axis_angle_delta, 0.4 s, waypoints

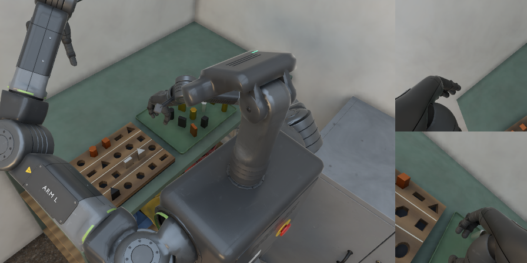R 486 -201 95, 0 0 -100, 100 8 0, 38, tips 15 20 124, 24 74 126, 6 73 125, -10 40 66, -22 39 59. L 565 50 454, 0 0 -100, -100 0 0, 96, tips 15 12 123, 21 -106 124, 4 -106 125, -13 -107 122, -28 -104 102. Base. Camera -172 323 992, 44 -49 -75, -69 -72 7

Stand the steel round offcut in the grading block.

right position: 3.1 -7.5 -1.2; rotation: 0.08 -0.09 0.99 0.7; gripper: 3.8; thumb: 0.0 0.0 0.0; index: 0.0 0.1 0.0; middle: 0.0 0.0 0.0; ring: 0.0 0.0 -0.1; little: 0.1 -0.1 -0.1
left position: 0.0 0.0 0.0; rotation: 0.81 0.32 0.50 0.1
base: 0.0 0.0 0.0
